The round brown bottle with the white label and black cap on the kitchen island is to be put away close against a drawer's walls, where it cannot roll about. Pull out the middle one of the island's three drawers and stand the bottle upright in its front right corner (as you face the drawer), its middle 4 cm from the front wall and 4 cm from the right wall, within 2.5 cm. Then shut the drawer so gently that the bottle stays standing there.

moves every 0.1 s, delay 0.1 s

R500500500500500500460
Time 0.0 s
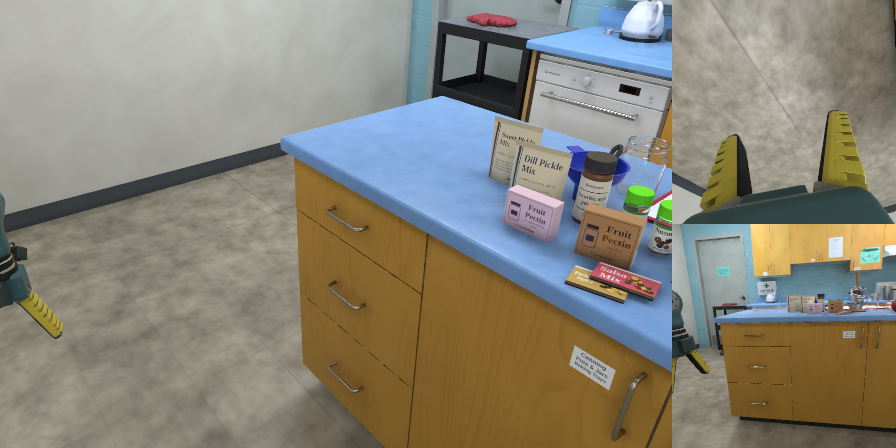C530 R369661424508599487593498537092e292609419

R501499503501500499460
R502498506502499498460
R504496513504499496460
R506494521507498494468
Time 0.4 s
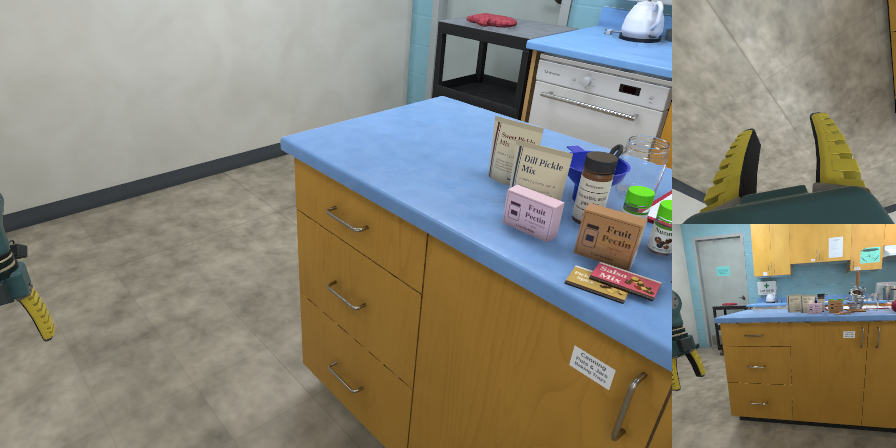C530 R371660428512599491592492538045e291609419

R509492529510497491500
R511491535512497489500
R512489538513497488500
R511489539513496488500
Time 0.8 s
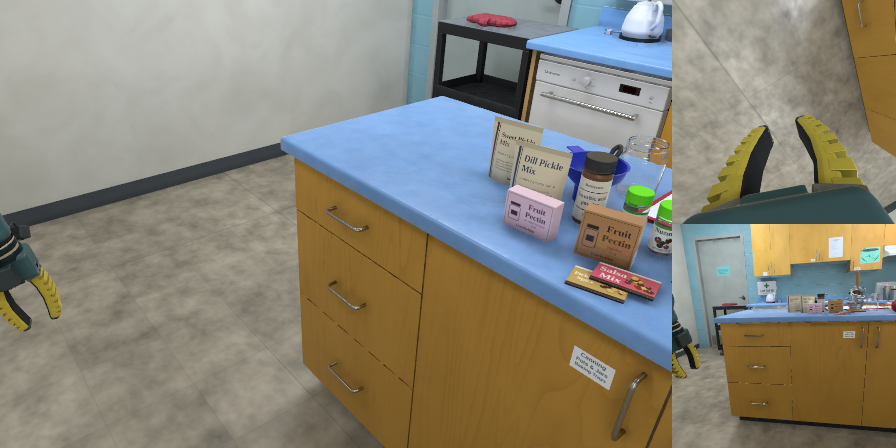C530 R375656441525597506588474539034e288609419

R510490536512496488500
R509491531510497490500
R507493523508498492500
R505496515506499495500
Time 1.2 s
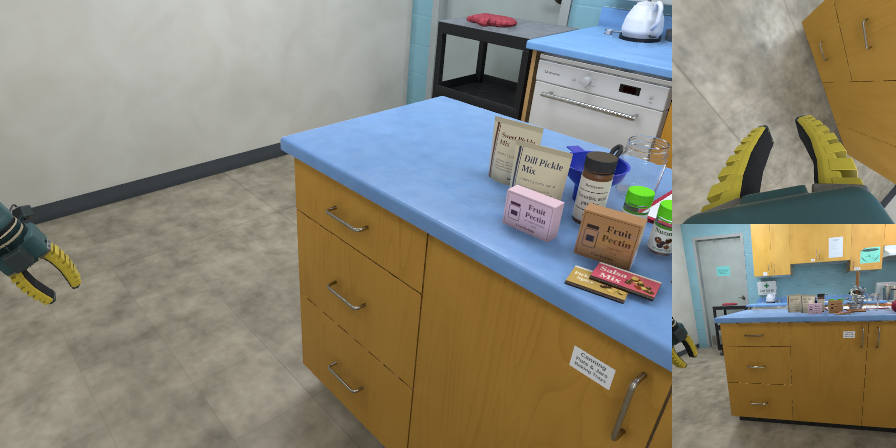C530 R379652454538590521582456538034e286610418

R502498507504499497500
R501499503
hold
hold
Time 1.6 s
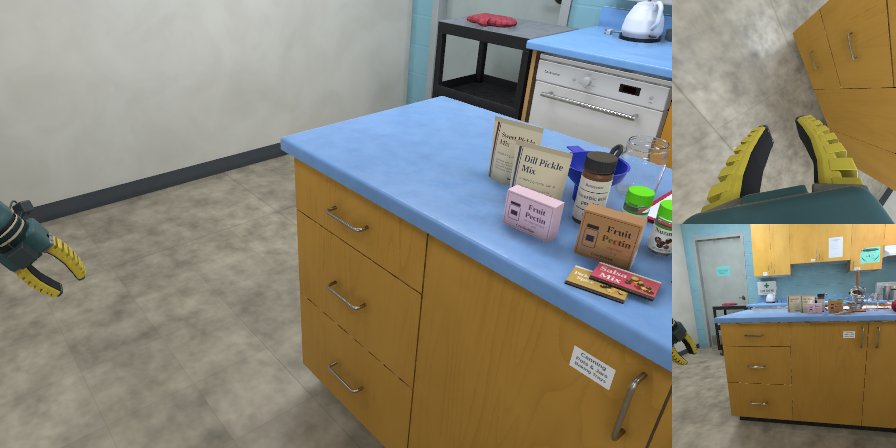C530 R379652456541588525580453537034e286610418

hold
B502500500
B509500500
B518500500
B528500500
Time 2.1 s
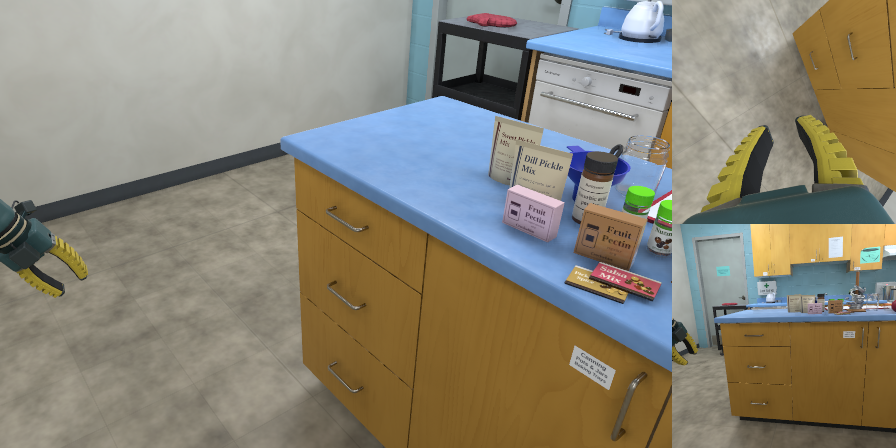C530 R382652458541588525580453537034e288610420

B536500500
B544500500
B551500500
B557500500
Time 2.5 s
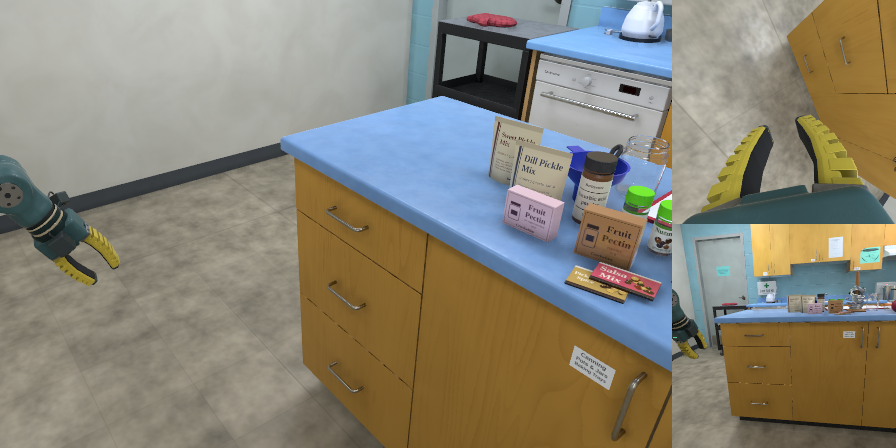C530 R396652469541588525580453537034e303610431

B562500500
B566500500
B569500500
B571500500
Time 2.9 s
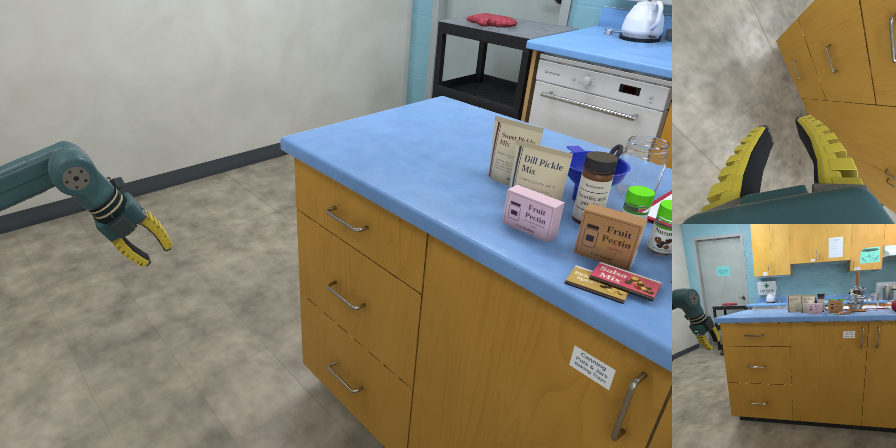C530 R418652486541588525580453537034e325610447

B571500500
B570500500
R500500500 B569500500
B566500500
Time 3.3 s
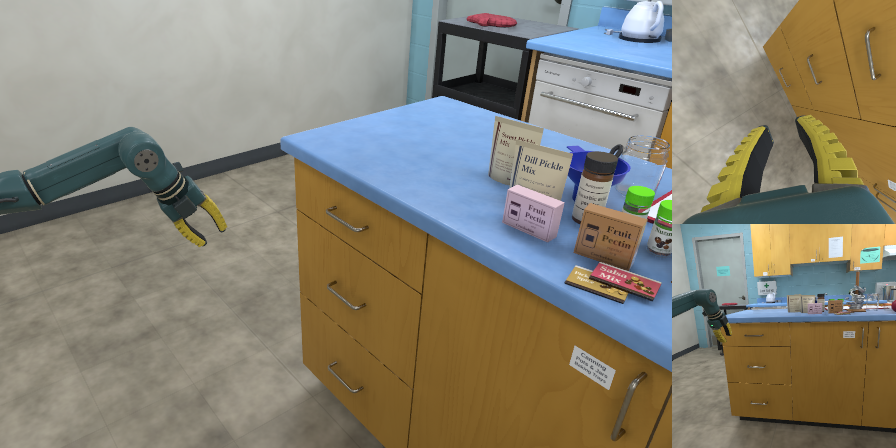C530 R443652504541588525580453537034e349610466

B561500500
B556500500
B550500500
B543500500
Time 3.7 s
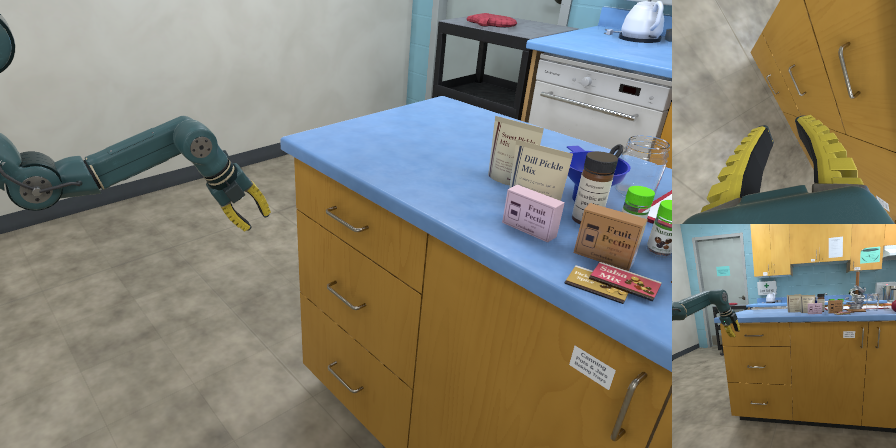C530 R462652519541588525580453537034e368610480

B535500500
B527500500
B518500500
B508500500
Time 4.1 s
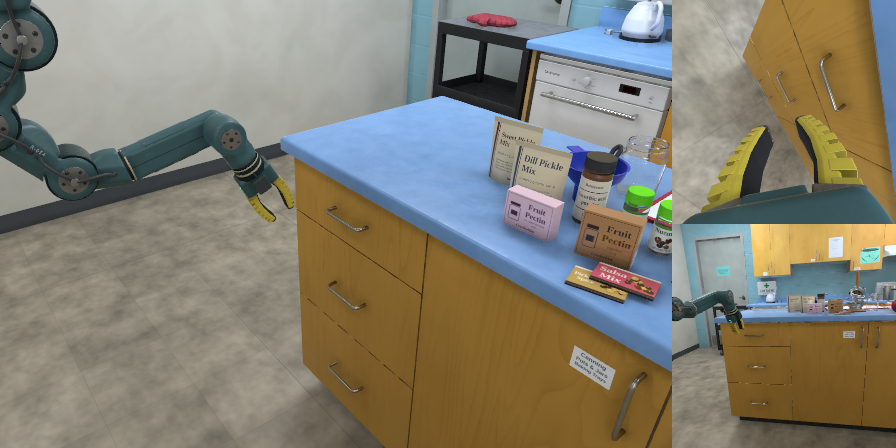C530 R472652527541588525580453537034e378610488

hold
hold
hold
hold
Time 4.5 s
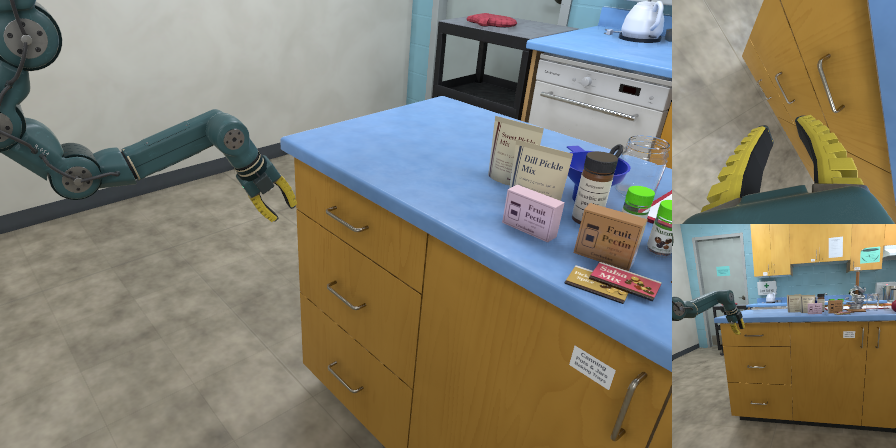C530 R472652527540588525580453537034e378610488

hold
R500501500
R500504500e500504500
R500509500e500509500
R500514500e500515500
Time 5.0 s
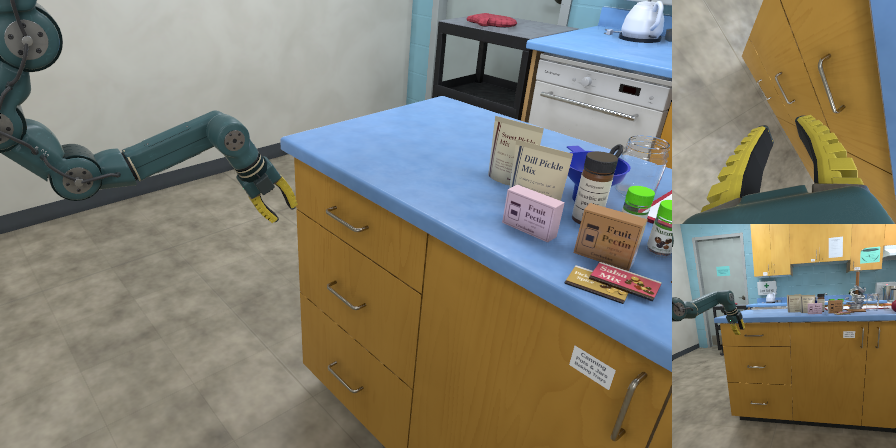C530 R472654527540588525580453537034e378612488

R500519500e500519500
R500525500e500522500
R500527500e499523500
R500524500e500522500
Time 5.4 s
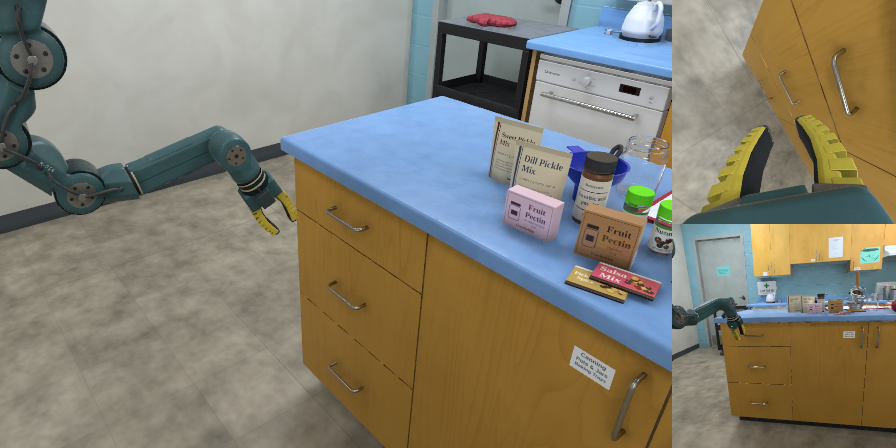C530 R472664527540588525580453537034e378621488

R500521500e500521500
R500520500e500521500
R500521500e500521500
R500520500e500521500
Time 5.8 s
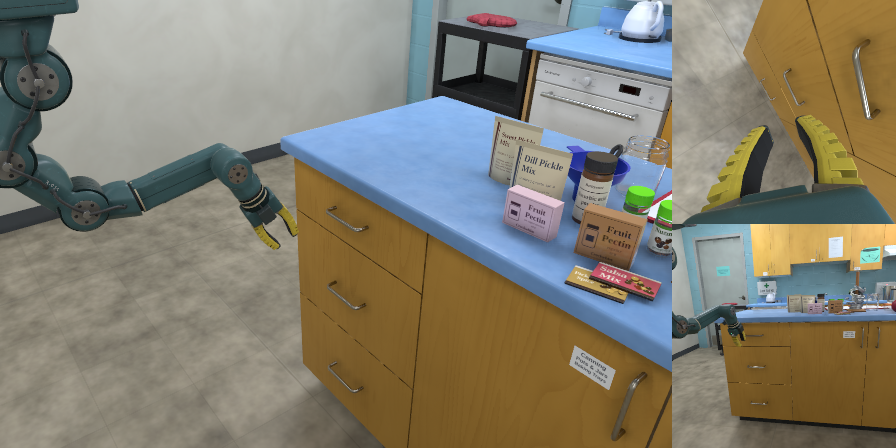C530 R472673527540588525580453537034e378630488

R500520500e500521500
R500521500e500521500
R500522500e500521500
R500521500e500521500
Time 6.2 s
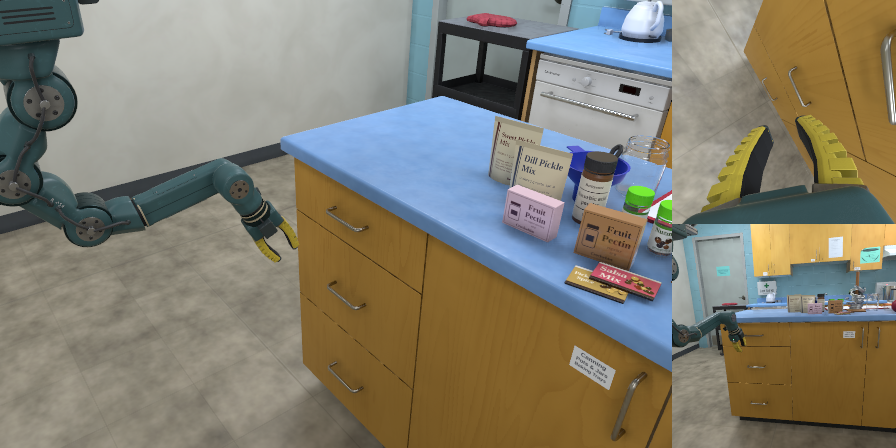C530 R472682527540588525580453537034e378639488

R500520500e500521500
R500519500e500521500
R500521500e500521500
R500521500e500521500
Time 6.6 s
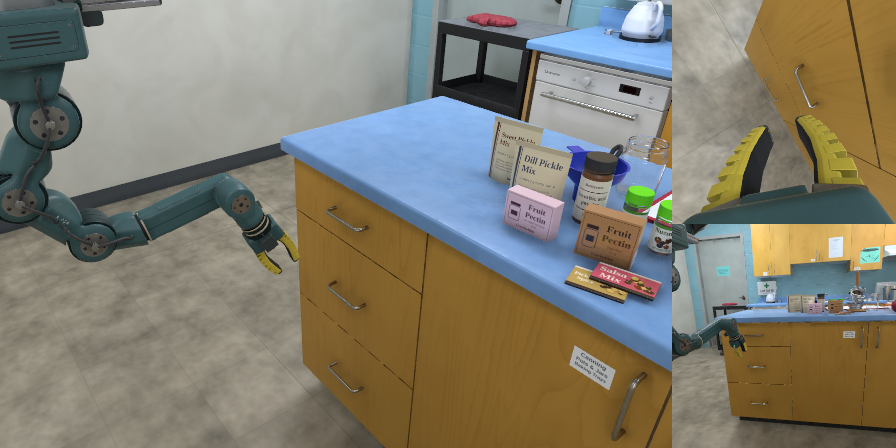C530 R472691527541588525580453537034e378648488

R500521500e500521500
R500519500e500520500
R500515500e500519500
R500509500e500514500
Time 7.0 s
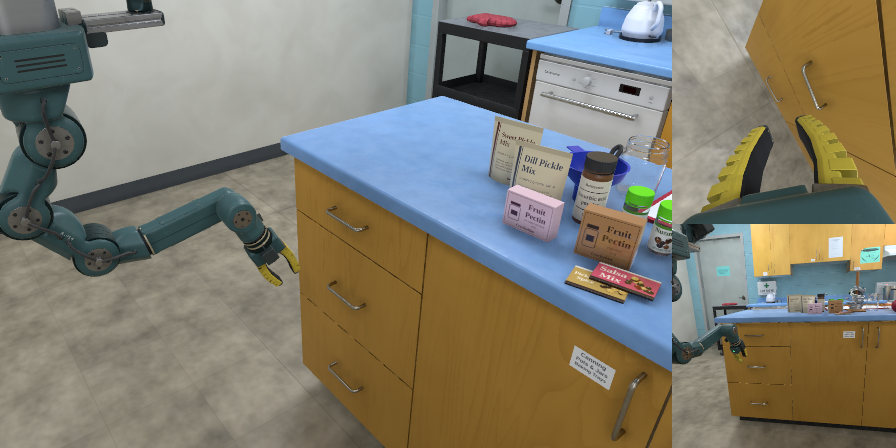C530 R472699527541588525580453537034e378656488

R500504500
hold
hold
hold
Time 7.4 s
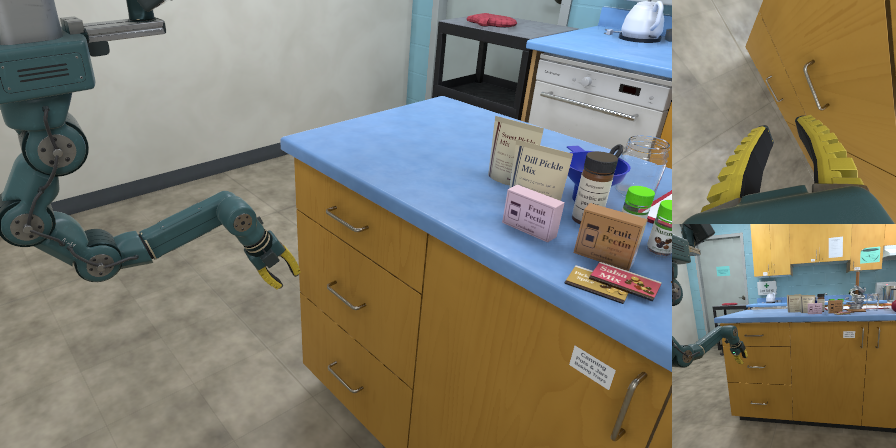C530 R472700527541588525580453537034e379658488

hold
R503504502501499498500
R508508504502499496500
R515514507503498494500
R522520510504496491500
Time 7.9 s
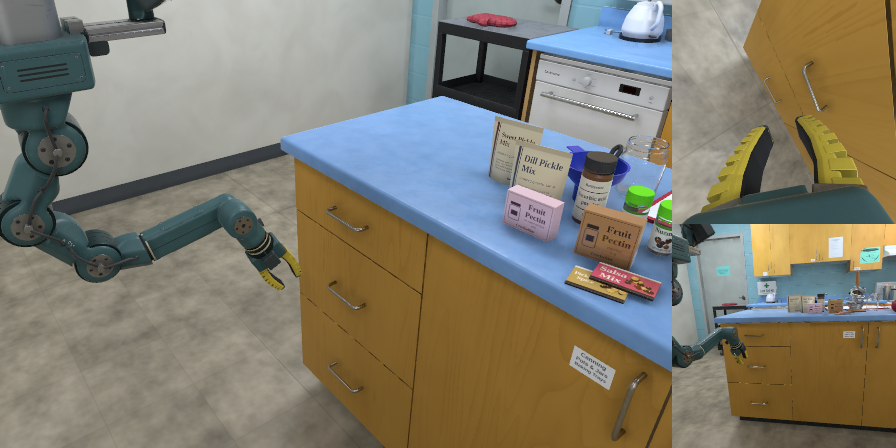C530 R475702528543586527578449537034e379659488

R528525513506494488500
R531528514507494486500
R533529515507494485500
R533529515507494485500
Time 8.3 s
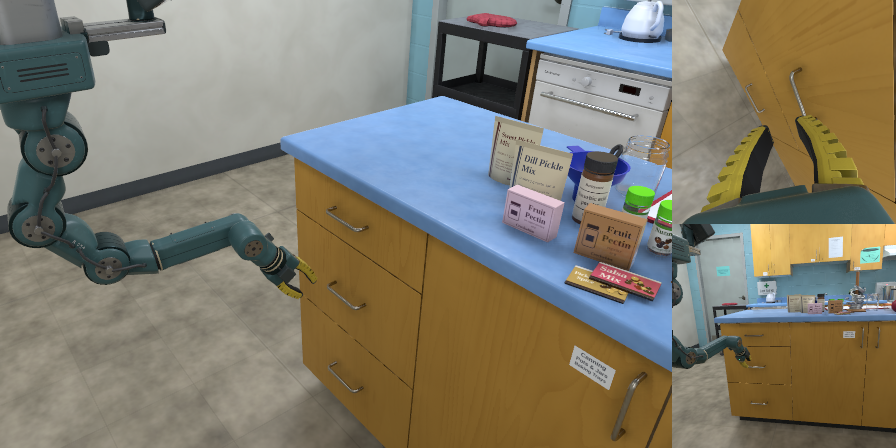C530 R487713534554575538565434538034e385662491

R531527515506495486500
R527524514505496488500
R523520512504498492500
R519517511502499496500
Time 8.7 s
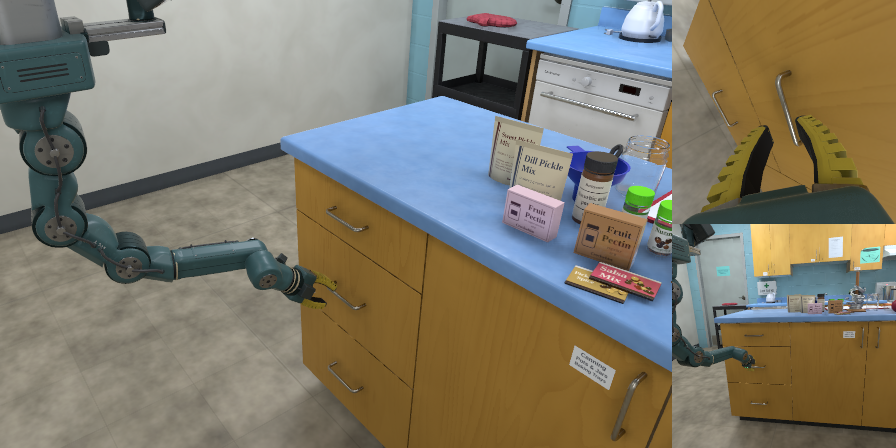C530 R499724540563561547549421536034e395663495

R515514510
R511511509500500499500
R507507506
R504505503
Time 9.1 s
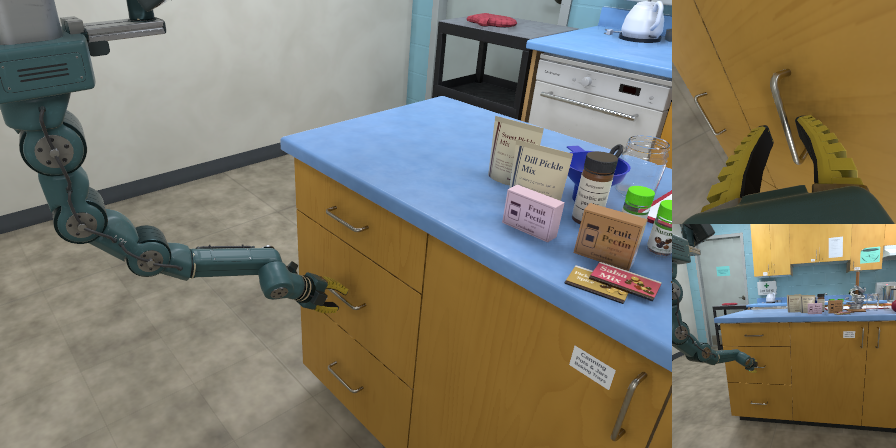C530 R505729544565559548547419535034e403661499

R502502502
R501501501
hold
hold
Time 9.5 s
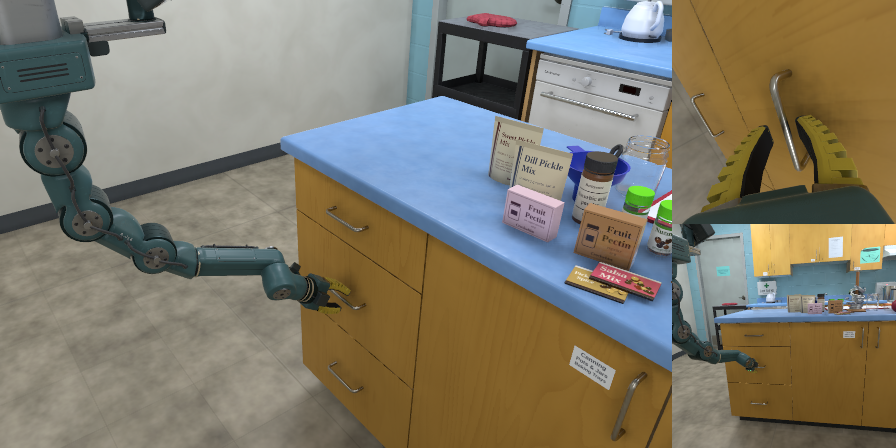C530 R506730545565559548547419535034e404661500

R500500499500500500466
hold
R500500500
hold
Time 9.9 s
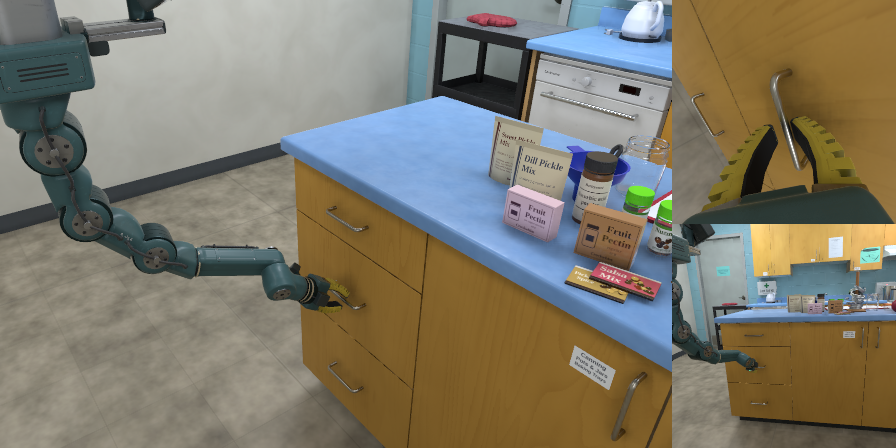C530 R507730545565558549546419535011e404661500

hold
hold
hold
R496504498
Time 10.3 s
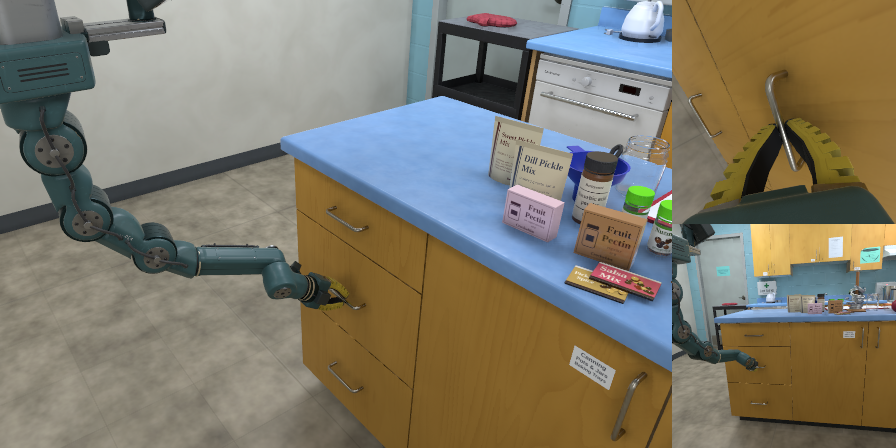C530 R507729545565558549546419535007e404661500

R495503497
R491503494
R486502490
R479502485
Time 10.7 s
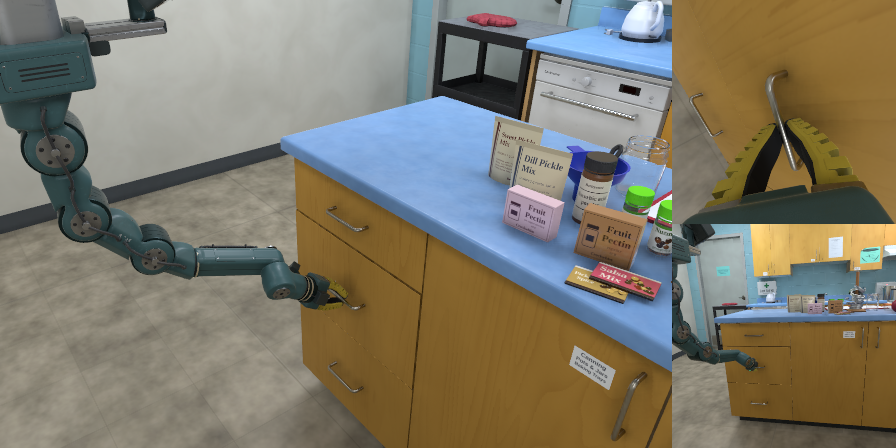C530 R505729544565558549546419535006e401662498

R474501481
R470501478
R469501477
R467501476
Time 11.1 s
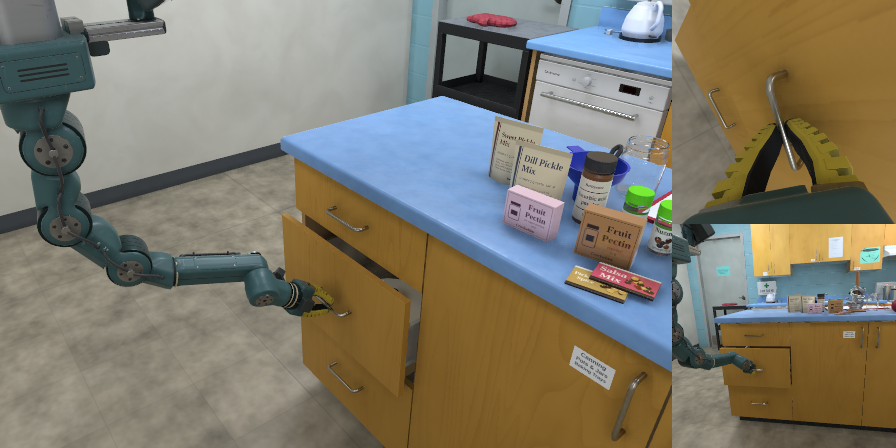C530 R494729535565559549547419535006e388665492

R466501475
R465501474
R465501474
R465501474
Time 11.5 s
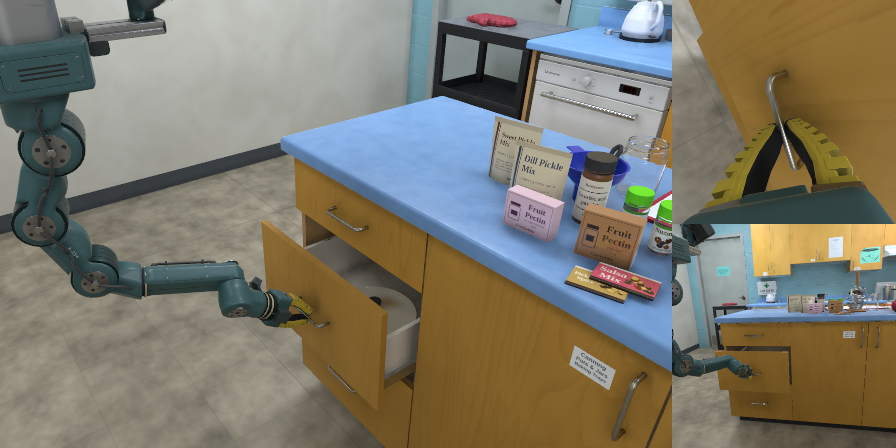C530 R479729524565559549547419535006e373666485

R465501474
R464501474
R465501474
R465501474
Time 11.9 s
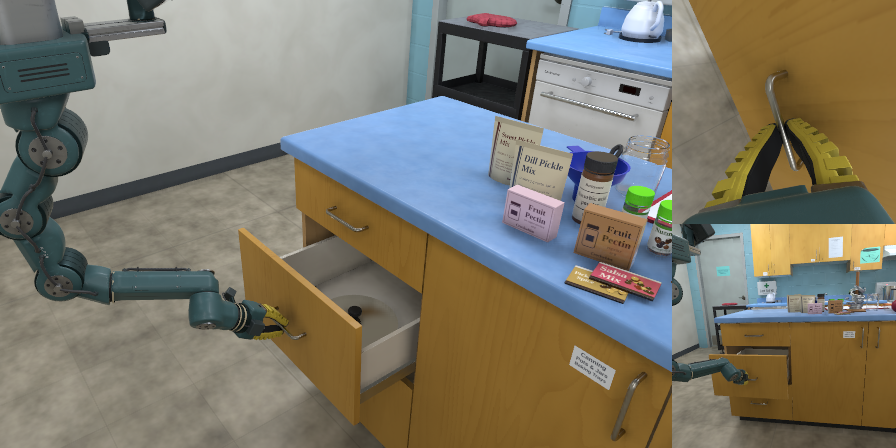C530 R463729512565558549546419535006e358665481

R466501475
R468501477
R472501479
R477501483
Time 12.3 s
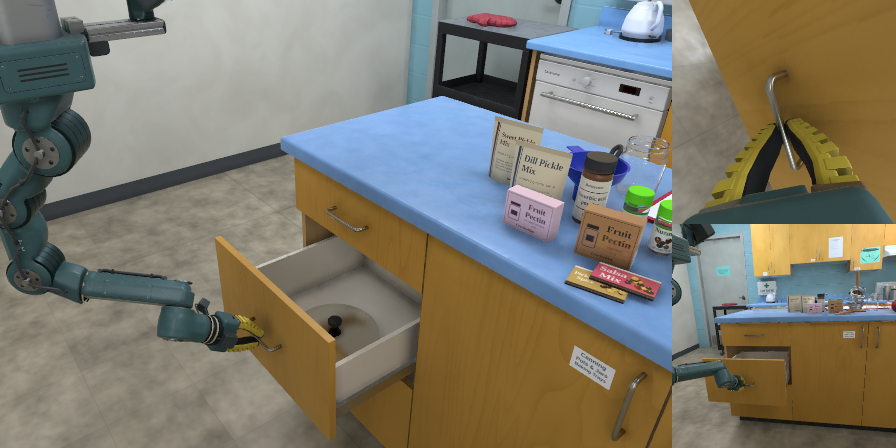C530 R452729503565558549546419535006e346662485

R482501487
R487501491
R492501494
R495500497
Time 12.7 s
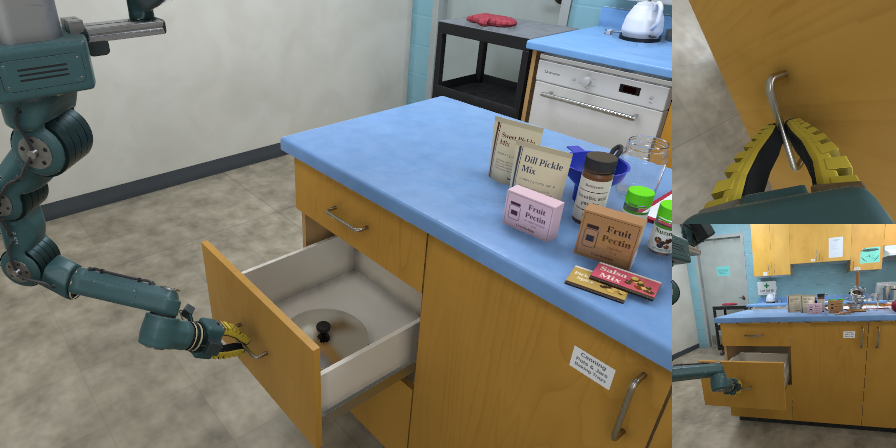C530 R446729499565558549547419535006e343661489

hold
hold
hold
R497500498500500500540
R494499496500500500540
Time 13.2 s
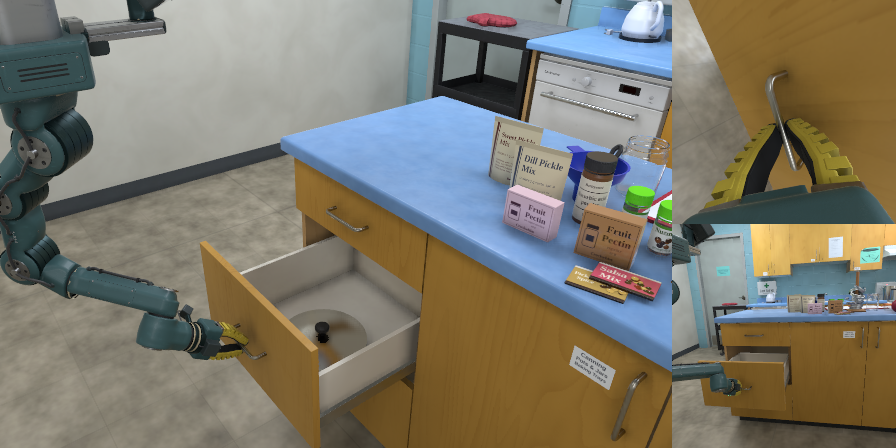C530 R446729499565559549547419536007e343661490

R491496492501501501540
R492492488501502501540
R494487483502505501538
R496483479504508502500
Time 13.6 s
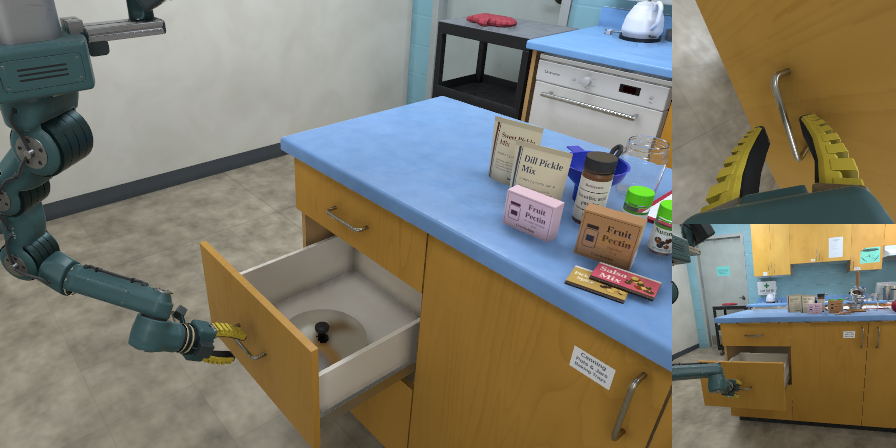C530 R442727495565559548548419534057e341659495

R501477476506511504500
R507472474507513505500
R511469473508515505500
R512468472509516505500
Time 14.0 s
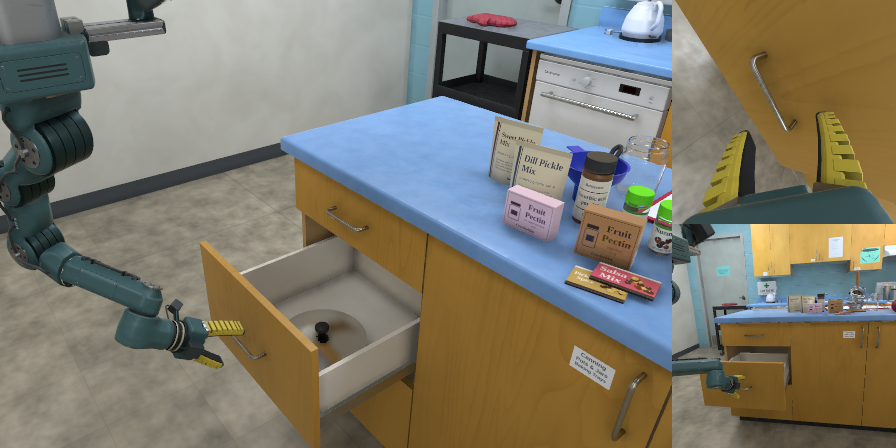C530 R443716485569559542557420517075e343658501

R513468473509516505500
R514468472509516505500
R513467472508516506500
R513467473508516506500
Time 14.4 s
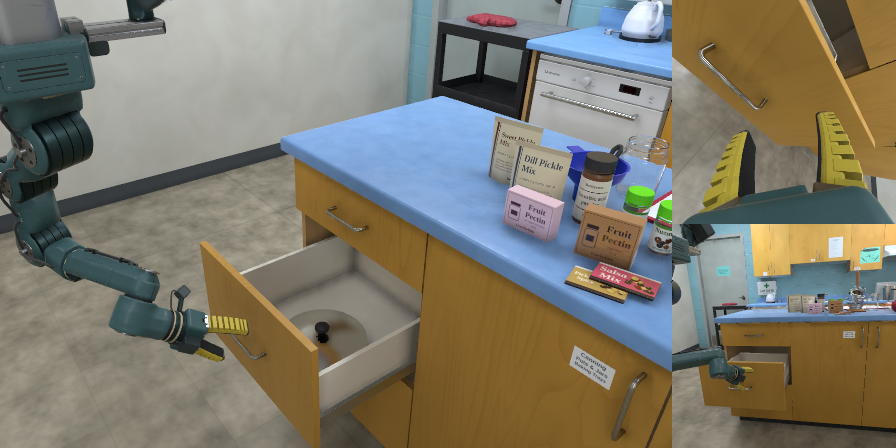C530 R449703473574559532564424492075e348657501

R515468474509517505500
R518470475509517505500
R521470476508516505500
R524471477508516505500
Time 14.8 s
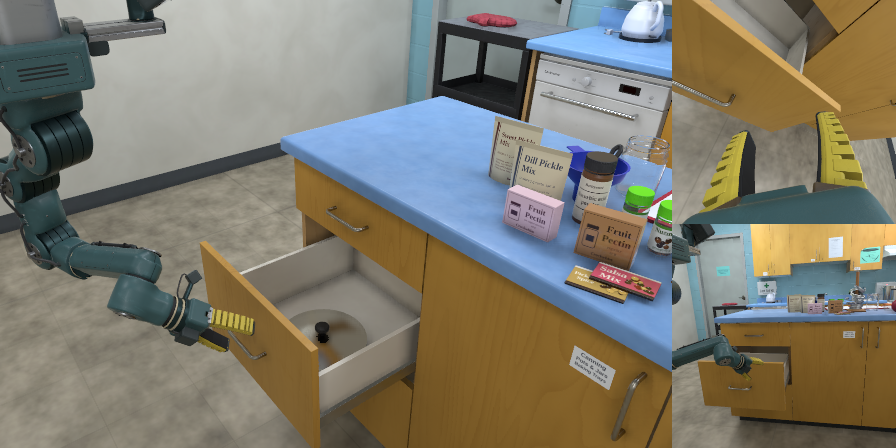C530 R455689462575562522565432467075e354658496

R526472479509516506500
R529473481509517506500
R530473481508517505500
R530474481508516505500
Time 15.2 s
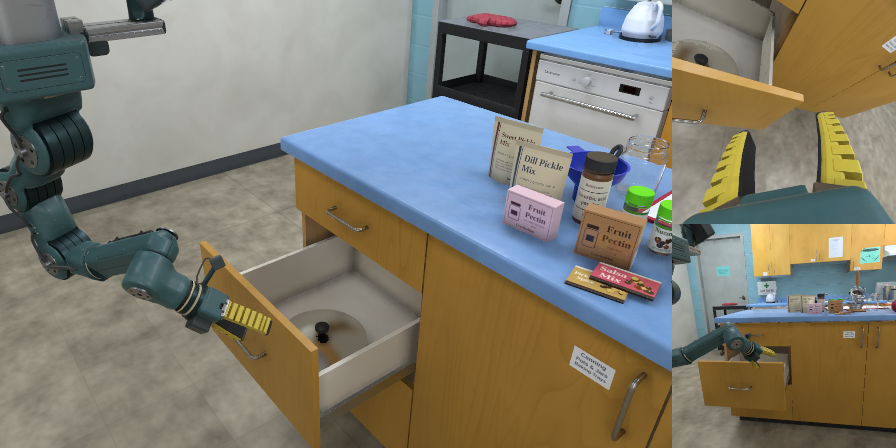C530 R467677453574566512560443443075e367659488

R529474481509516505500
R530473481509517506500
R530473482508517506500
R530473481508516505500
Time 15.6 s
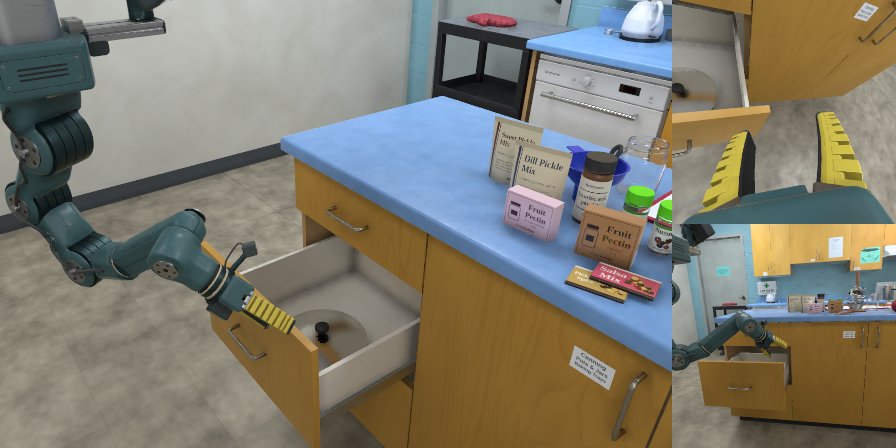C530 R480666445570571503548456424075e385656481

R529473481509516505500
R529473481509517505500
R530473482508517505500
R529474482508516506500
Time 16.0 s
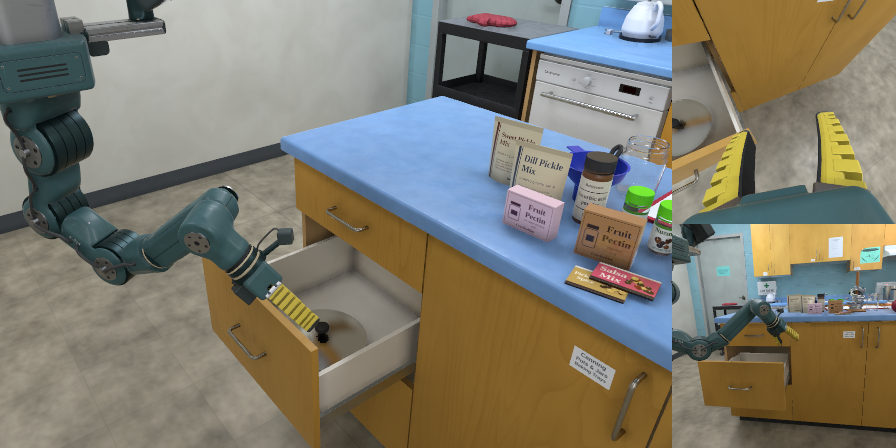C530 R492655437565576497530470409075e404647474

R529473481508516506500
R529473481508517505500
R530473482508517505500
R529474482508516505500
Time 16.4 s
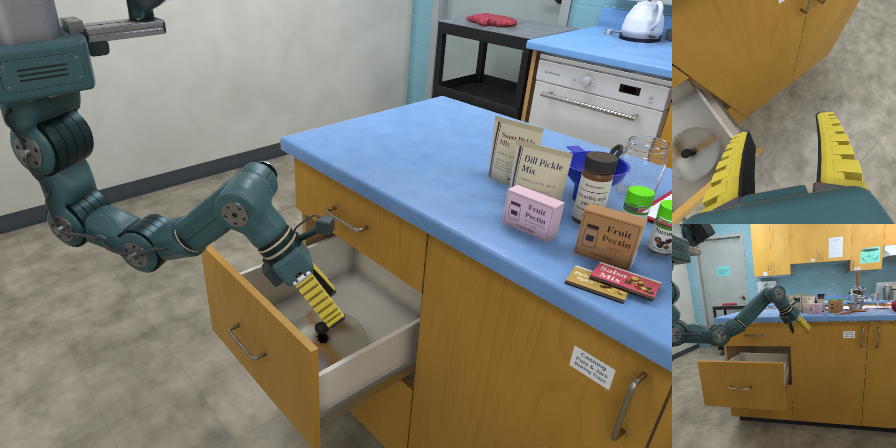C530 R505643429556582492509484402075e421633468

R529474482508516505500
R527475483507515504500
R523479485506513504500
R518483488505510503500
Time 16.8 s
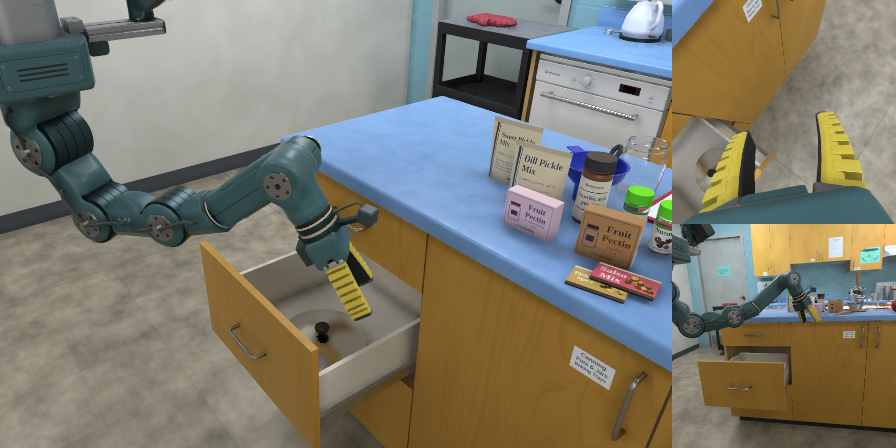C530 R517632422548587490487496401075e435615463

R512489492503507502500
R508493495502504501500
R504498498501502500500
hold
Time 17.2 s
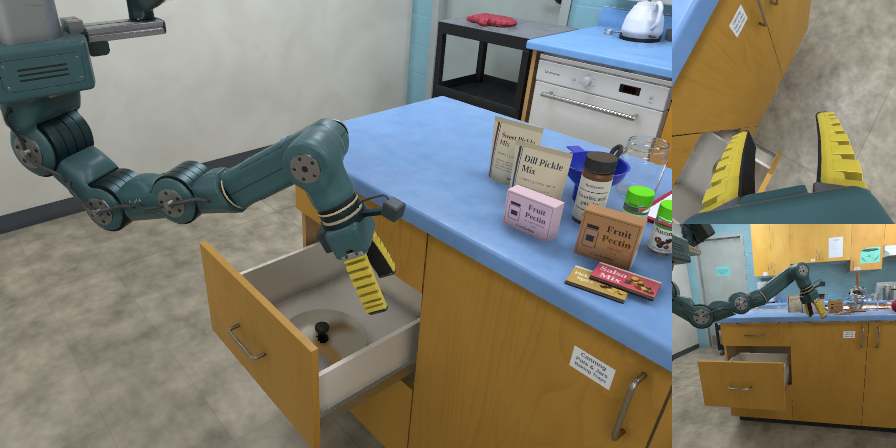C530 R522628418544589490478500402075e439607461

hold
hold
R500500500
R500497500
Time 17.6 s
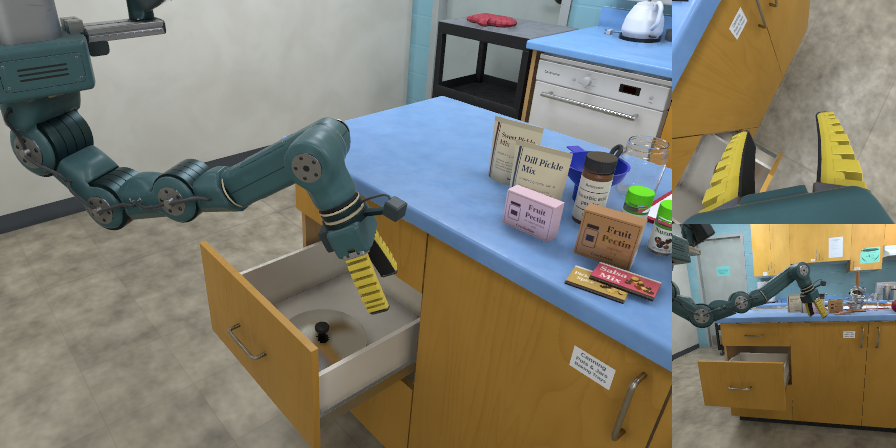C530 R522628418544589490478500402075e439607461

R500492500e499491500
R500486500e499484500
R500480500e499479500
R500477500e499476500
